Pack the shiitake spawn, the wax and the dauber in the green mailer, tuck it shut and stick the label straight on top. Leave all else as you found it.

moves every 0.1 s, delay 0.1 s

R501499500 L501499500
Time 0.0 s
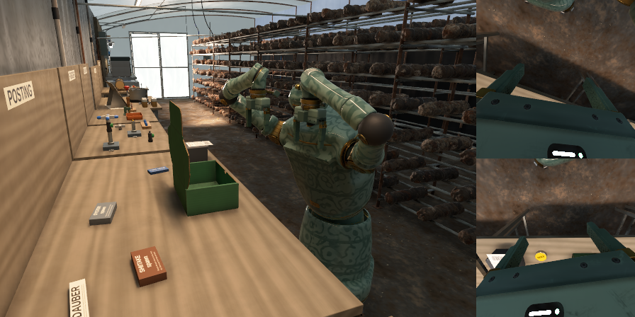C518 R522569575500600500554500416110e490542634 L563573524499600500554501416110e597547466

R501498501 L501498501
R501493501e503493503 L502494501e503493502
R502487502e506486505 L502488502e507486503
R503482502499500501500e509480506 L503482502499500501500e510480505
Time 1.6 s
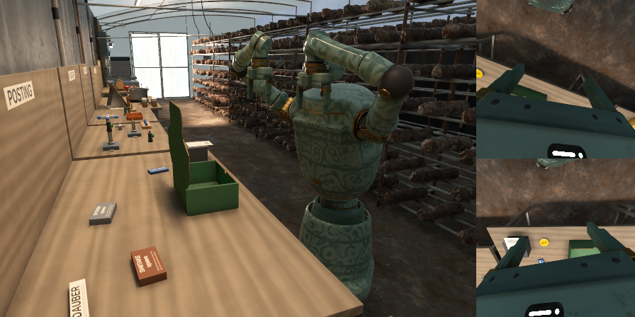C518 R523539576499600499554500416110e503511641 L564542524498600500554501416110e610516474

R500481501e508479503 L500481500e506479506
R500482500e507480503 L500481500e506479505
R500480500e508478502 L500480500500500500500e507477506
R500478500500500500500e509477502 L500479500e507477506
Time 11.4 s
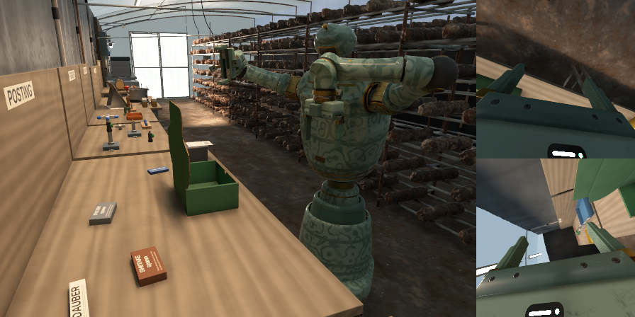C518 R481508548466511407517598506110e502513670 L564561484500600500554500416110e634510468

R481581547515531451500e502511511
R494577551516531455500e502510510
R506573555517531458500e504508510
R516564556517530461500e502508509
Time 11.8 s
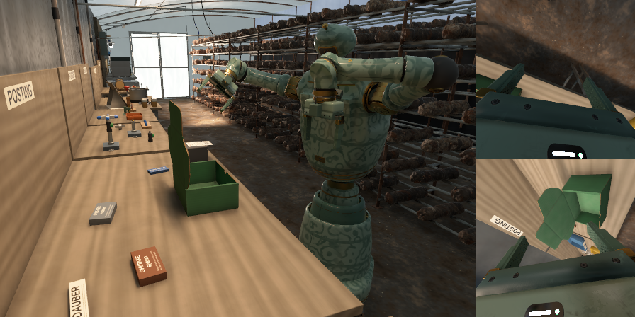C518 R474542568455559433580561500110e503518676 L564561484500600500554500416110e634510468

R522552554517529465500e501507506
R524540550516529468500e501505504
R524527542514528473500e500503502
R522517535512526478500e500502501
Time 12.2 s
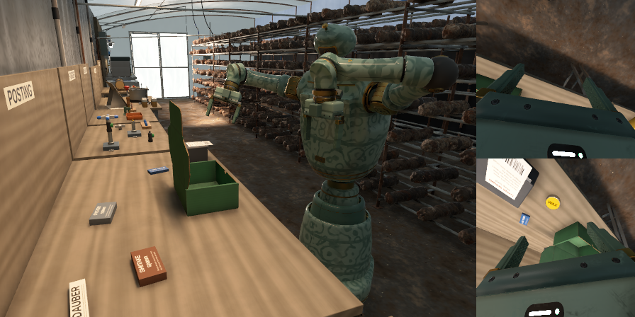C518 R483562589472590466594518470110e505521680 L564561484500600500554500416110e634510468

R519509528511524483500e499500499
R515503522509523486500e498499495
R512500516508521488500e497501495
R509498512506518491500e498499496
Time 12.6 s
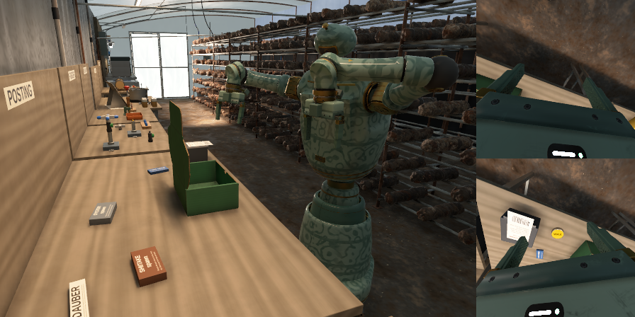C518 R491566600487598487580502440110e505521680 L564561484500600500554500416110e634509468

R508496510505516493500e498500495
R507495508505515494500e498499496
R506496506504513495500e498500496
R504496504503510497500e499499498
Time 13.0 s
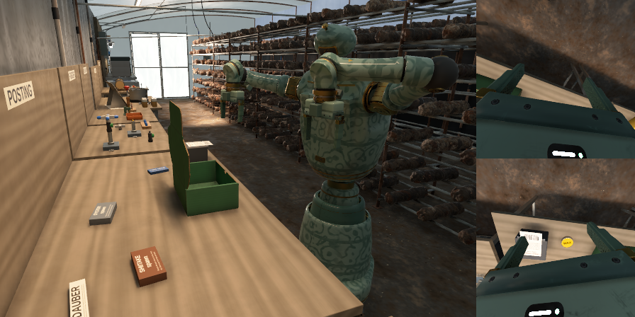C518 R494565604496600496564499423110e504522678 L564561484500600500554500416110e634510468

R503497503503508497500e499498498
R503496503502506498500
R502498502501505499500
R501499501
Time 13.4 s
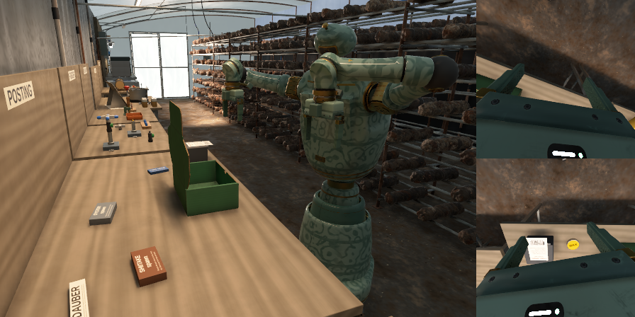C518 R495564606499600500555500417110e503521677 L564561484500600500554500416110e634509468

hold
hold
hold
B500503498
B501508493
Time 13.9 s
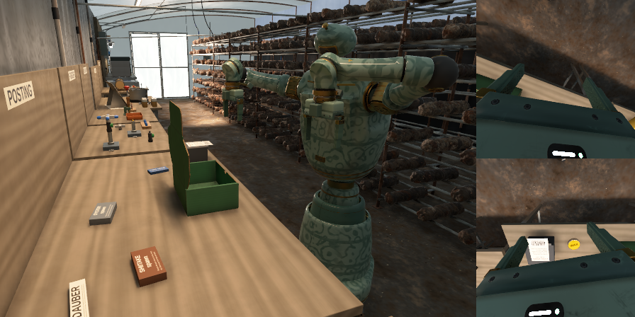C518 R495564606500600500554500416110e504520677 L564561484500600500554500416110e634509468

R501499500 B502514488
B502520482
B503526477
B504531472
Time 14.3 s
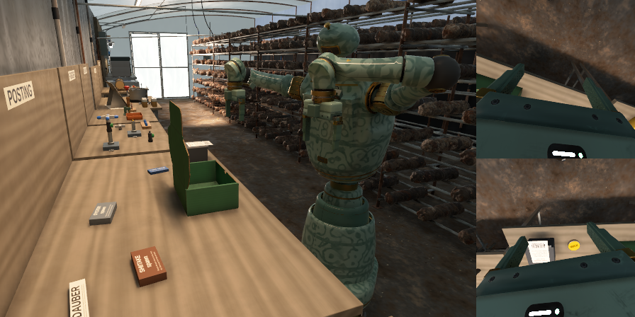C518 R498564605500600500550500413110e508520676 L562561480500600500550500413110e632509462

B504537468
B505542464
B506547459
B507551455
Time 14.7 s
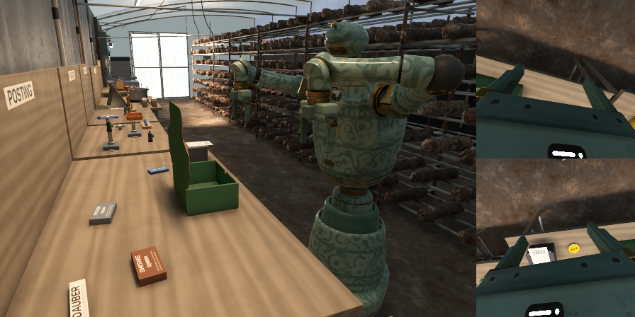C518 R506563603500600500541500409110e522520673 L556561472500600500541500409110e625509448

B508555451
B508559448
B509561446
B509564443
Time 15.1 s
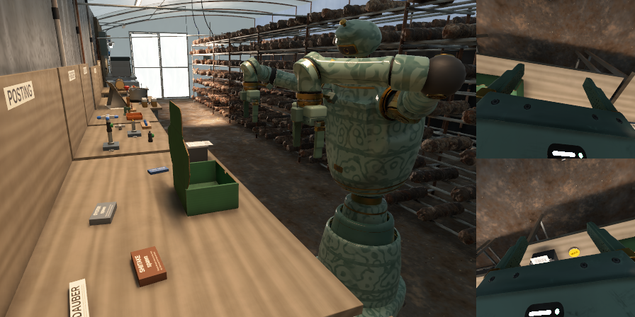C518 R516564598500600500527500404110e542520665 L547561461500600500527500404110e612509428

B510566442
B510568440
B511570438
B510570438
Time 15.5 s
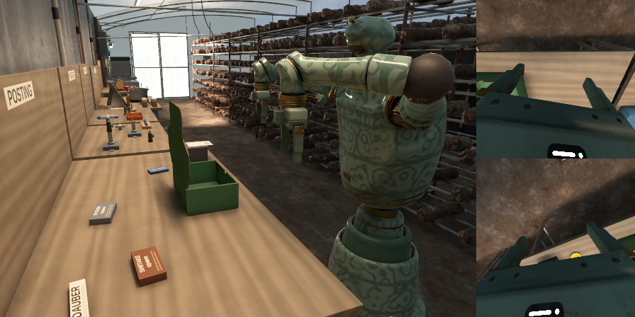C518 R528564591499600500510500400110e565520652 L533561451500600500509500400110e592509407

B510570438
B510569439
B511569439
B510566442
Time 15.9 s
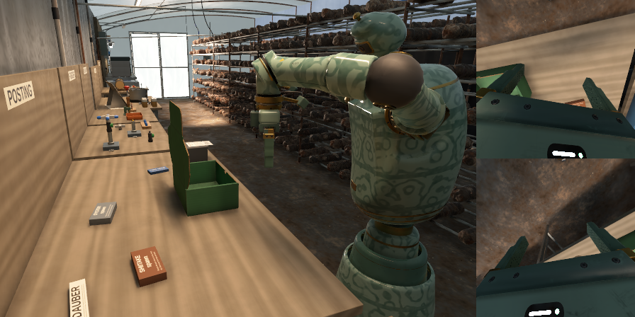C518 R538563581499600500491500400110e586520634 L517561442500600500491500400110e566509388

R500500500500500499500 B509564444
B509562446
B509559448
B508555451
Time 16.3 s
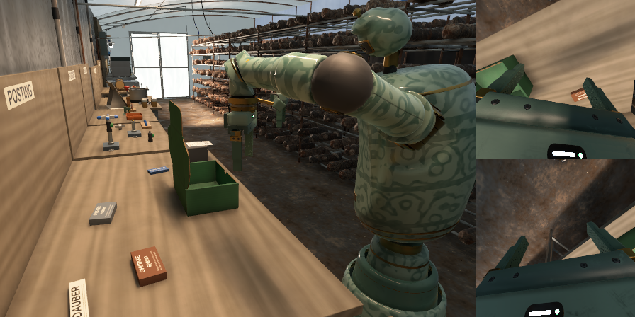C518 R545563570500600500474500403110e602520614 L502561436500600500474500403110e540509375

B507552454
B506548457
B505542462
B504537467
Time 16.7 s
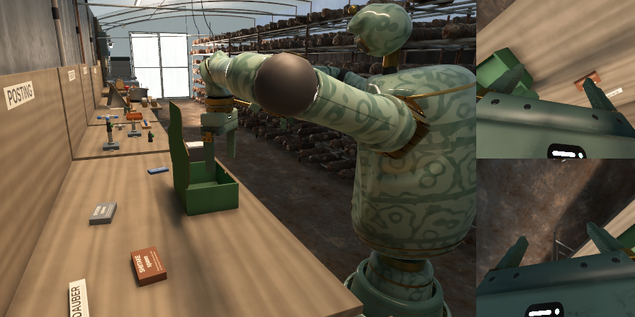C518 R550563560500600500461500408110e612520596 L489561434500600500461500408110e518509368

B504533471
B503528476
B503522482
B502516487
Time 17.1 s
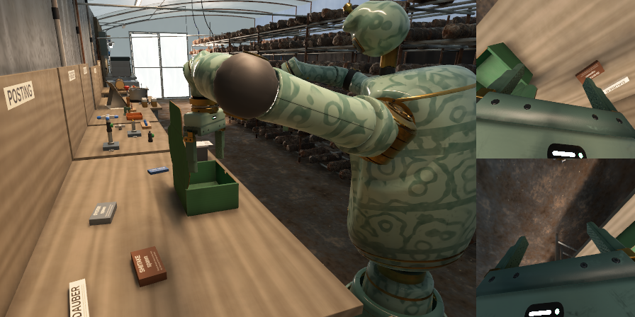C518 R552563554500600500454500411110e618520584 L481561434500600500454500411110e503509365

B501509492
hold
hold
hold
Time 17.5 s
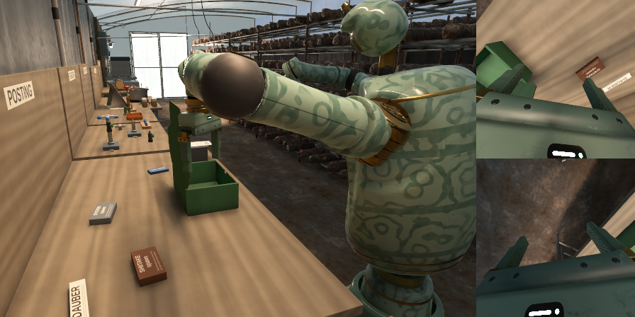C518 R553563553500600500452500412110e619520580 L479561434500600500452500412110e499509364

hold
L498501497500501500460
L490506488500503500460
L480512478500506500460
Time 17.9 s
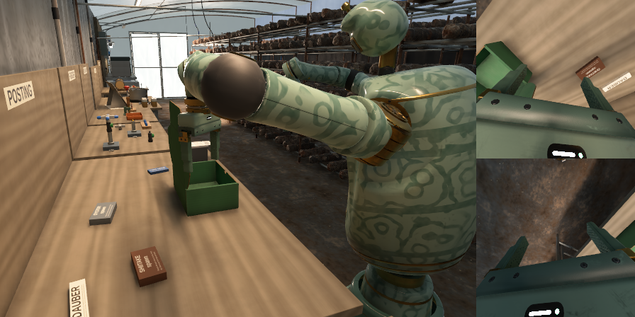C518 R553564553500600500452500412110e619520580 L478562433500600500451500413086e499510364

L472516469500508500476
L469518465500509500500
L469518465500510500500
L468519464500510500500
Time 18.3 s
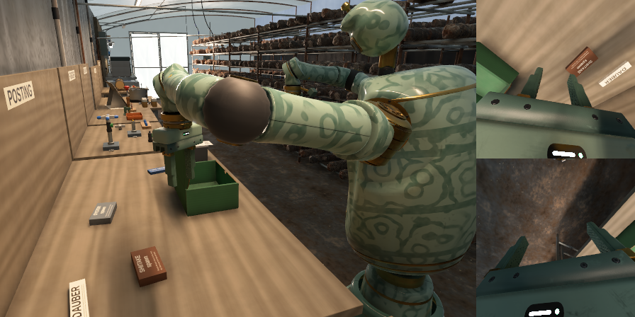C518 R553564553500600500452500412110e619520580 L466569420501600500441501419047e500517358

L467519464500510501500
L468519464500510501500
L468518464500509501500
L468518465500509501500
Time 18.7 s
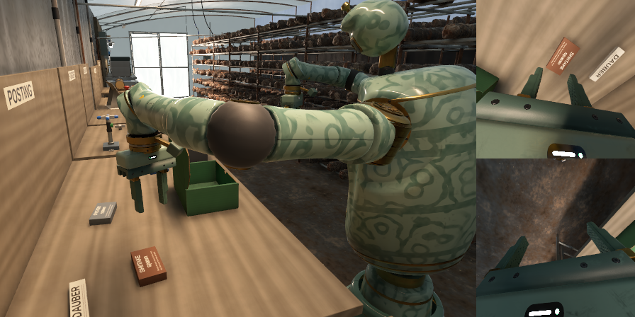C518 R553564553500600500452500412110e619520580 L451577405501600500429501429047e502524353

L467519465500510501500
L467518465500510501500
L467518465500510501500
L467519465500510501500
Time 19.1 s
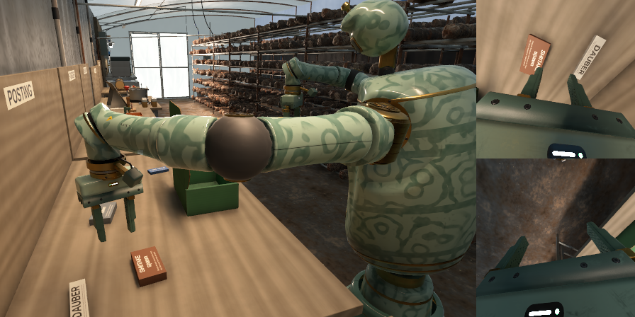C518 R553564553500600500452500412110e619520580 L437585389501600500420501440047e501529354

L468523466500509501500e488508519
L472526470500508501500
L482527481
L492527493499502501500
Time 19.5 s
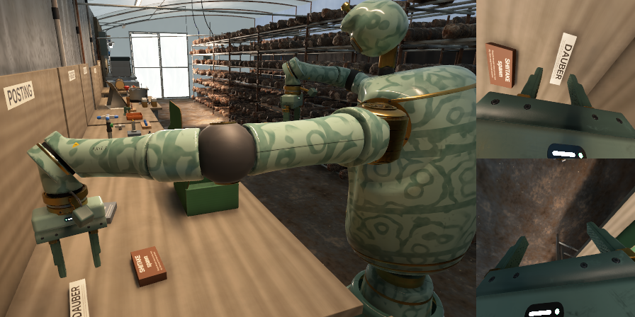C518 R553564553500600500452500412110e619520580 L425596376501600501413501451047e496533361

L498517499
hold
L500499501
hold
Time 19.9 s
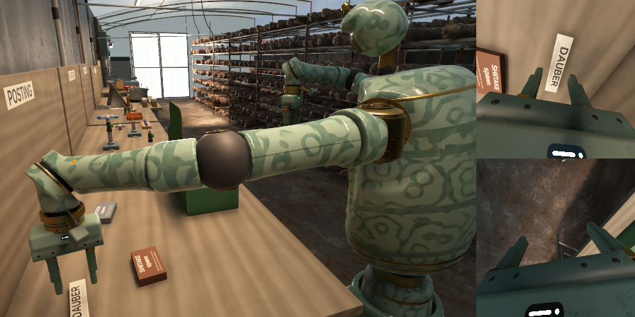C518 R553564553500600500452500412110e619520580 L424602375501600500413500451047e495537364

L500501500
L500511498500501500500
L499522497
L499525498500501500500
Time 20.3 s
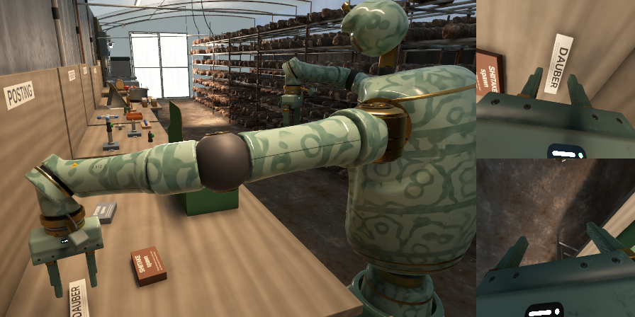C518 R553564553500600500452500412110e619520580 L424605375500600500412500452047e494538365

L500521499
L501512499
hold
L500500500
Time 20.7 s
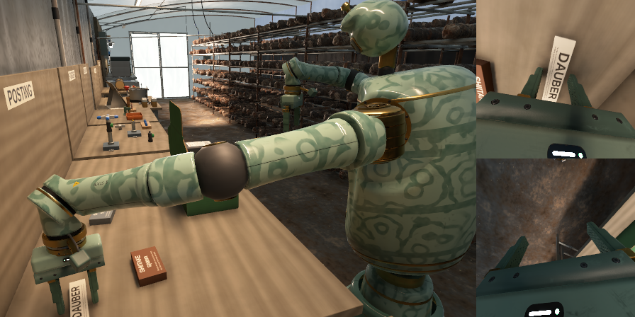C518 R553564553500600500452500412110e619520580 L423613374500600500412500453047e494542367

hold
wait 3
L501499500
L501498500
hold
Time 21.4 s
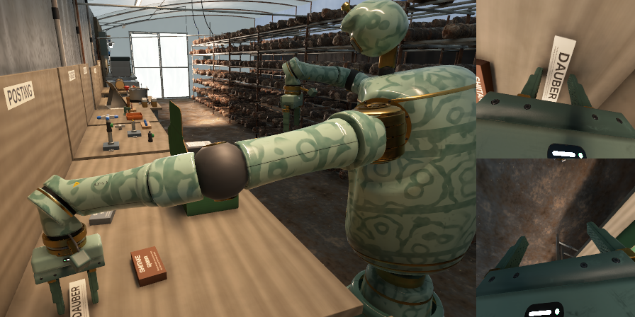C518 R553564553500600500452500412110e619520580 L423613374500600500412500453047e494542367

hold
hold
L500500500500500500497
hold
L501499500500500500497
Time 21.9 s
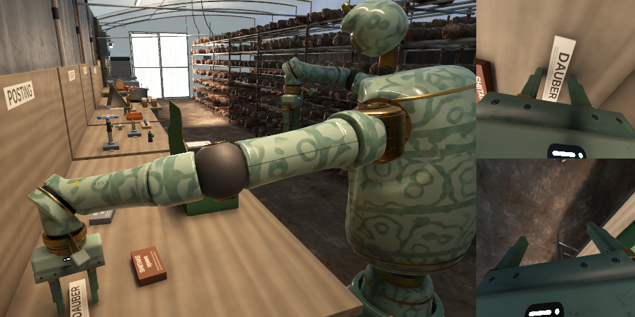C518 R553564553500600500452500412110e619520580 L423613374500600500412500452045e494542367

hold
L500499500500500500497
L500500500
L501500500501500500497
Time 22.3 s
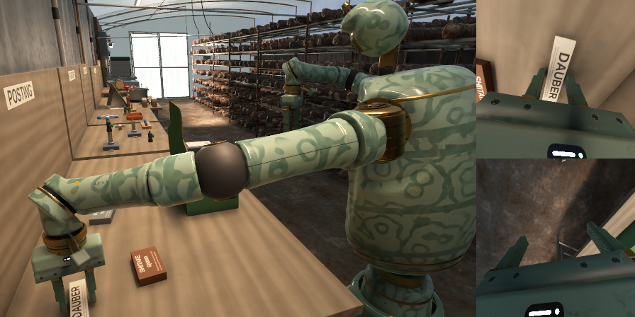C518 R553564553500600500452500412110e619520580 L423612374500600500412500452039e494542367

hold
L500499499500500501497
hold
L500499500500500500497
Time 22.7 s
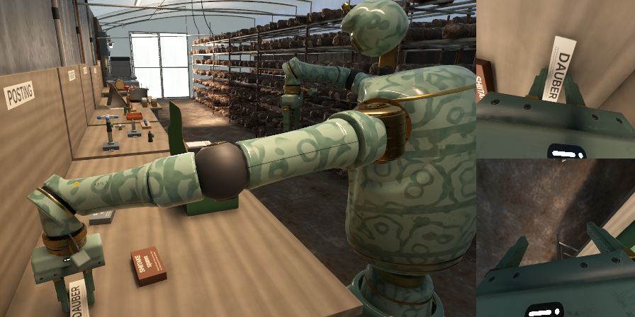C518 R553564553500600500452500412110e619520580 L423613374500600500412500452033e494542367

L501500500
L501500500500500500497
hold
L500490500500500500497
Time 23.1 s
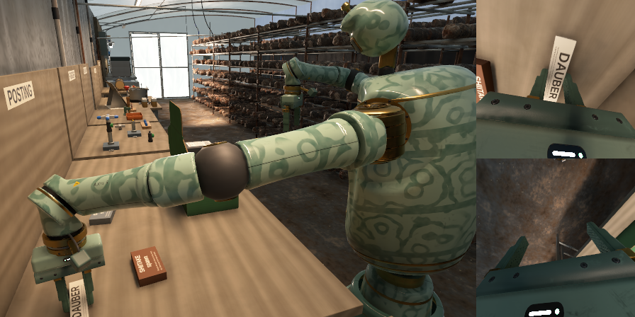C518 R553564553500600500452500412110e619520580 L423613374500600500412500452029e494542367

L500473500
L501458500
L503450501500499500497
L510451507500497500500e507474485
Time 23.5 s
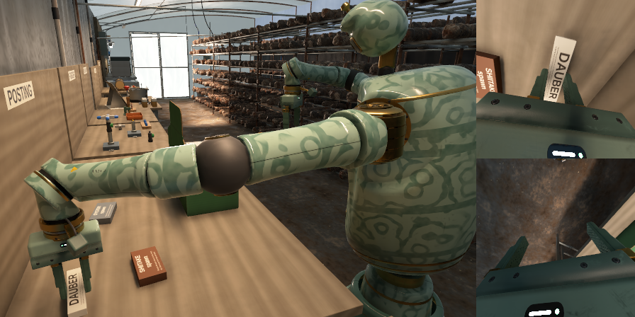C518 R553564553500600500452500412110e619520580 L423603374500600500412500452029e495538364

L520458515500493500500e512478478
L532471522500490499500e516487474
L540485528500487499500e516493475
L543495530500486499500e516496478
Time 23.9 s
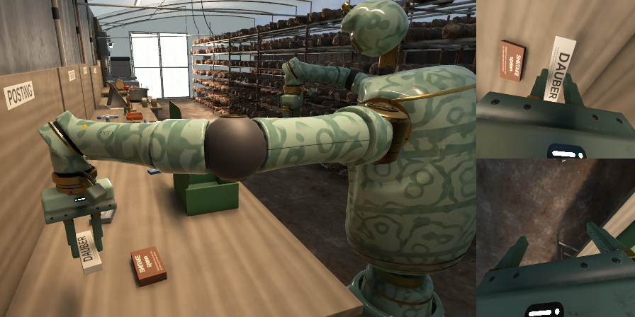C518 R553564553500600500452500412110e619520580 L431585380499600500417499445029e500529355

L545499532500485499500
L545499532500485499500
L544499532501486499500
L544500532501486499500
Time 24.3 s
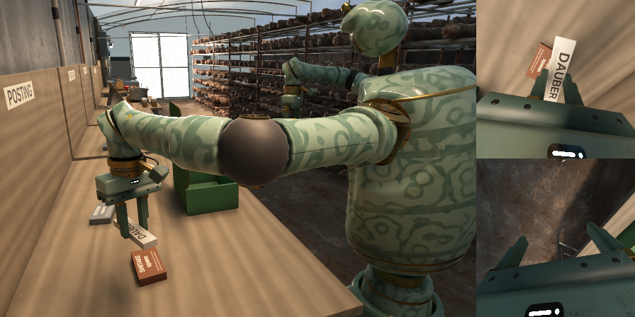C518 R553564553500600500452500412110e619520580 L450583393499600499431499428029e506528347

L545500532500485499500
L545499532500485499500
L545499532501485499500
L544500532501485499500
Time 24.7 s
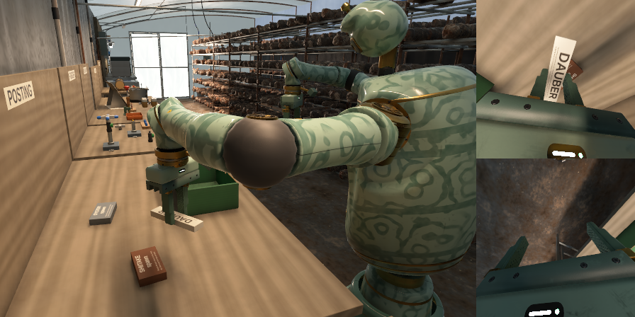C518 R553564553500600500452500412110e619520580 L469583407499600499448499415029e507528345

L545500533500485499500e490489513
L540499537500485499500
L533499542501484499500
L522501547501483499500
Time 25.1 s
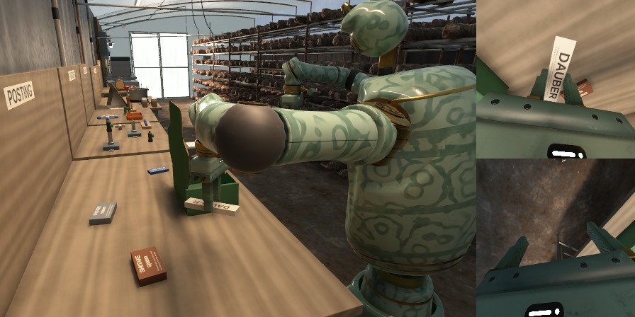C518 R553564553500600500452500412110e619520580 L487583421499600499468499405029e503523351

L508502551500484499500
L496502552500485499500
L488502552501486500500
L483501552501487500500
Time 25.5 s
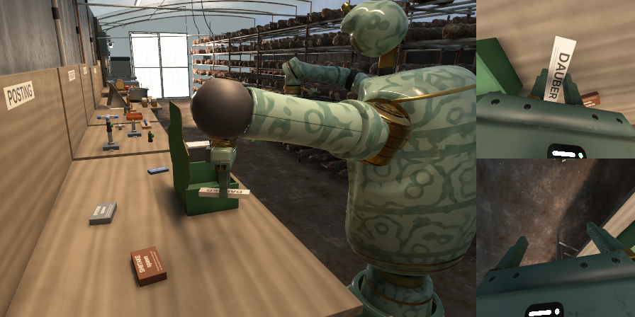C518 R553564553500600500452500412110e619520580 L491583442500600499491499400029e494517371

L481502552501487500500
L480502552501487500500
L481502551501487501500
L481502552501487501500
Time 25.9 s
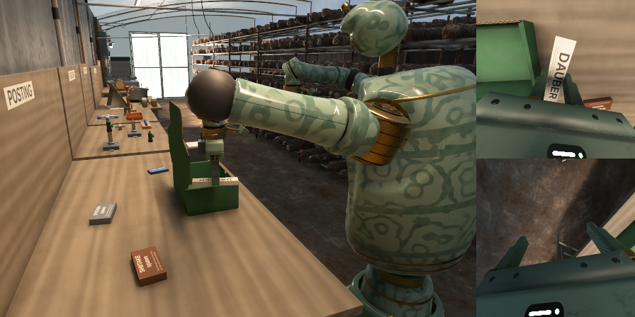C518 R553564553500600500452500412110e619520580 L483584463500600499510499401029e490516393

L481502552501487501500
L482502548501488500500
L486501538501491501500
L491501526501494501500
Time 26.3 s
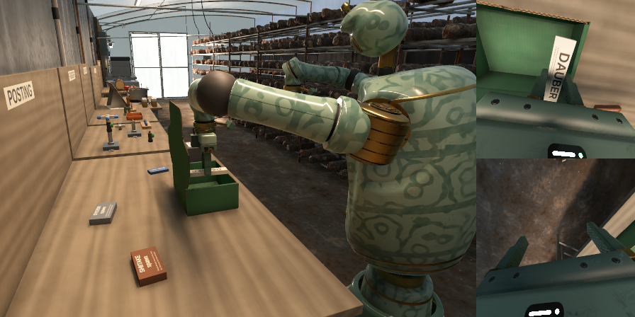C518 R553564553500600500452500412110e619520580 L475584485501600499529499404029e491518415

hold
L499500504
L500500501
hold
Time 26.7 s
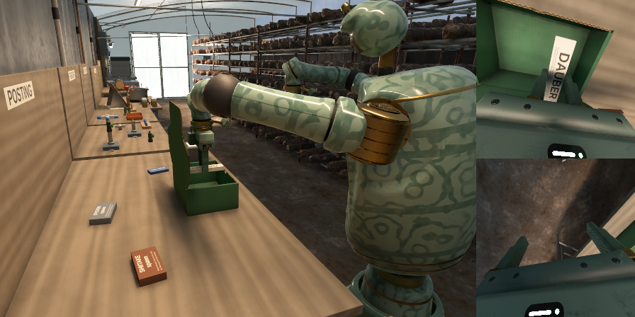C518 R553564553500600500452500412110e619520580 L473584491500600500534500406029e493519423

hold
L503514501500499500500
L504530501
L504541501
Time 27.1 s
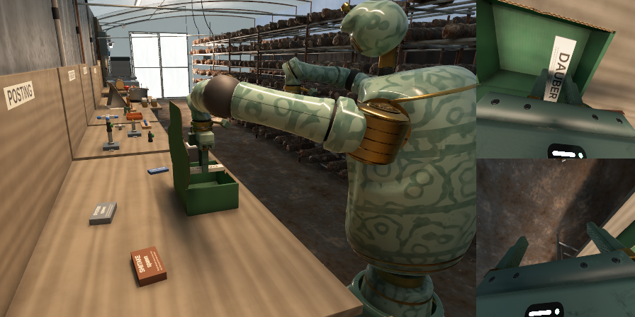C518 R553563553500600500452500412110e619520580 L473587492500600500534500406029e493520423

L502543500
L501539499
L500532499
L500522500
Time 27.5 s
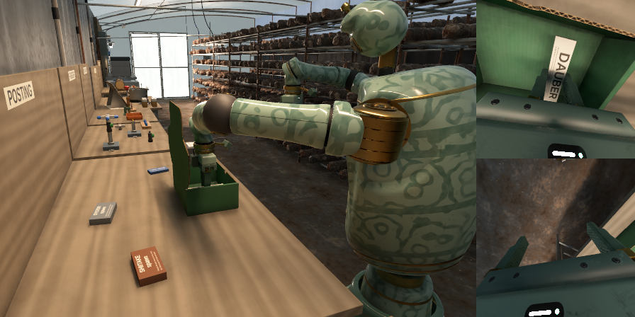C518 R553564553500600500452500412110e619520580 L474605492500600500535499406029e492531425

L501515500
L501507500
hold
hold
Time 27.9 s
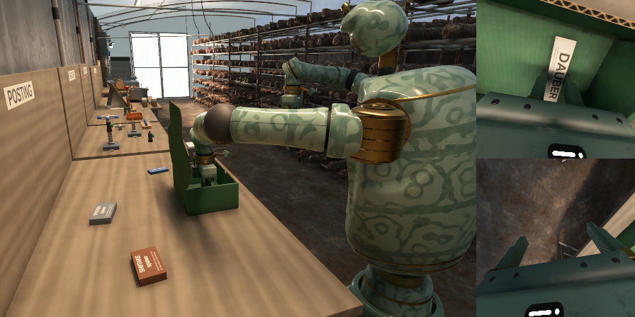C518 R553563553500600500452500412110e619520580 L474612492500600500535500406029e493535426

hold
L500501499500500500540
L500501499500500500540
L500500500500500500538
hold
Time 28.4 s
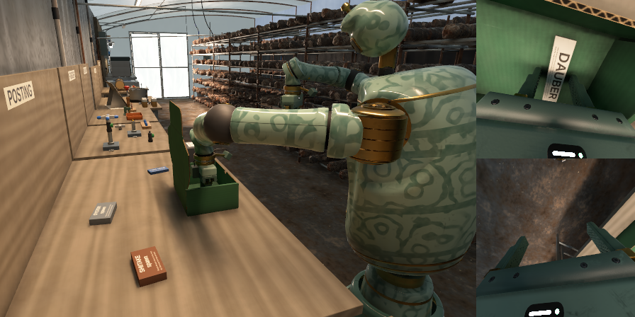C518 R553564553500600500452500412110e619520580 L474612492500600500534500406068e492535425

hold
hold
L500490499
L500473500e500481497
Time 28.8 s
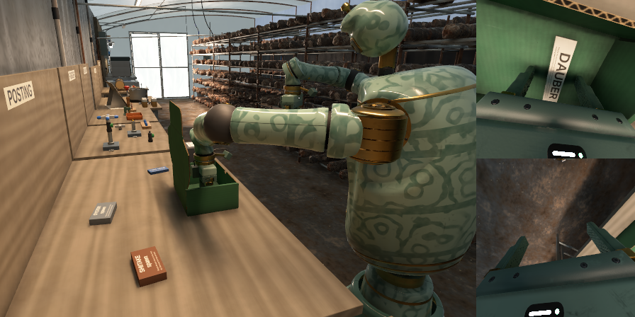C518 R553564553500600500452500412110e619520580 L474612492500600500535500406075e493535426

L500457500
L501449499
L504451491500502500500
L509459478500506500500
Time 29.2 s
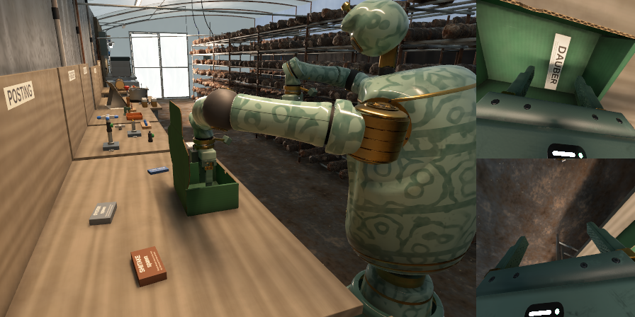C518 R553564553500600500452500412110e619520580 L474596492500600500534500406075e492525424

L514473465500510499500
L518487455500513499500
L520497450499514499500
L521500449499514499500
